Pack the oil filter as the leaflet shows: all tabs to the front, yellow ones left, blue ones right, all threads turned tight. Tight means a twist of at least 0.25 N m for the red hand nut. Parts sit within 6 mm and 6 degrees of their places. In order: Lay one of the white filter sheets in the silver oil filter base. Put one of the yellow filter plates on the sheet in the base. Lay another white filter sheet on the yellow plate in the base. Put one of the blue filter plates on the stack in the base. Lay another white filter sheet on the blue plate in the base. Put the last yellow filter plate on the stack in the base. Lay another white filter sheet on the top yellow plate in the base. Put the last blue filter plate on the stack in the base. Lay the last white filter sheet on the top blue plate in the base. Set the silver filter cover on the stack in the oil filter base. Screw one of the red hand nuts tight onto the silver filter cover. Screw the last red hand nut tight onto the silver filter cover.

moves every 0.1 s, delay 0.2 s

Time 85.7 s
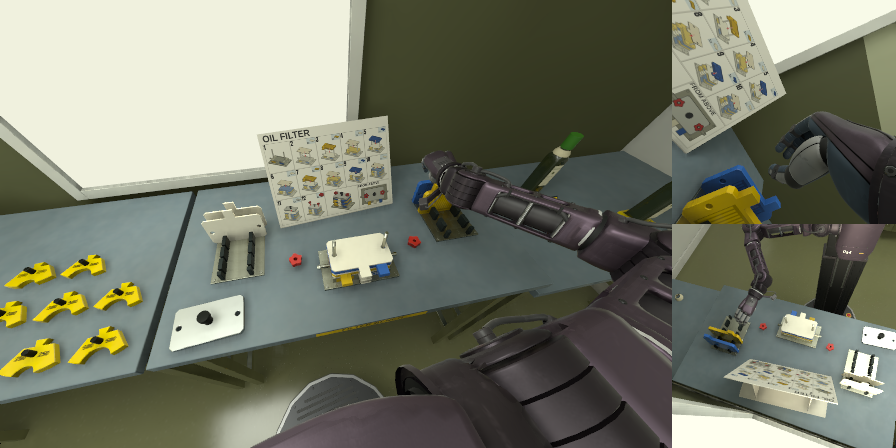C550 R570599376529582549472458586016t513525604i518554605m503554605r489553602l477555592e604566281 E480550

R541526522483503506500
R534521516486503506500
R524514511491502505500
R513507505495501503500
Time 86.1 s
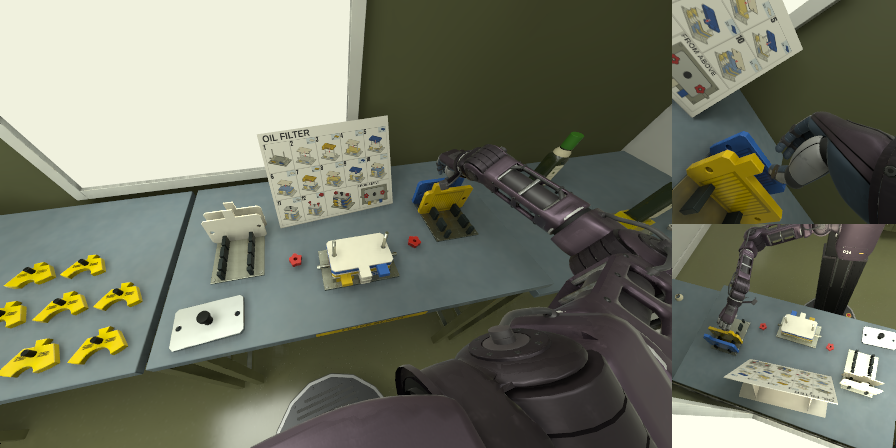C550 R587609385525593526477479595016t513525604i518554605m503554605r489553602l477555592e599572288 E480550

R505503501498501502500
R502500499
hold
hold
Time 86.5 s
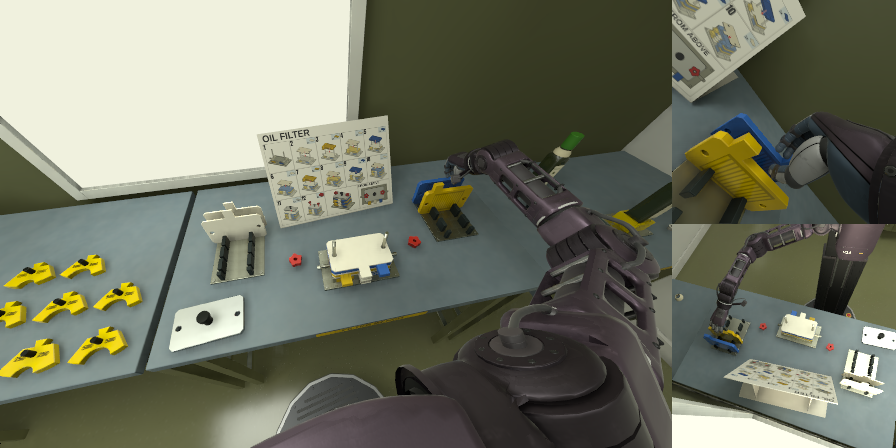C550 R592612387520596519480485597016t513525604i518554605m503554605r489553602l477555592e597573290 E480550

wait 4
R499499498
hold
hold
hold
